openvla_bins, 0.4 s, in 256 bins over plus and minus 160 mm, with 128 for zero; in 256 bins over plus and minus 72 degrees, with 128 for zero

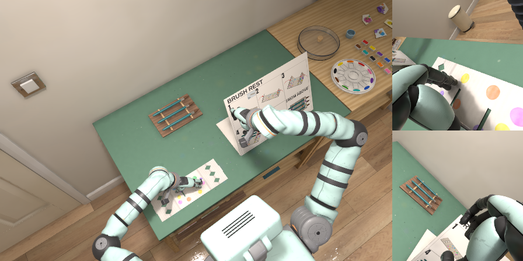R 142 -13 1015, 4 45 89, -48 -77 41, 29, tips 13 11 91, 13 68 91, 5 37 62. L -32 243 1305, 4 44 90, -97 23 -7, 81, tips 13 10 103, 18 -89 104, 3 -93 105. Base. Camera 1285, -4 -45 -89

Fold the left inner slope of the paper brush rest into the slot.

128 128 128 128 128 128 92 128 128 128 128 128 128 128 128 128 129 129 128 128 129 129 255 128 128 128 128 128 128 129 130 128 128 128 128
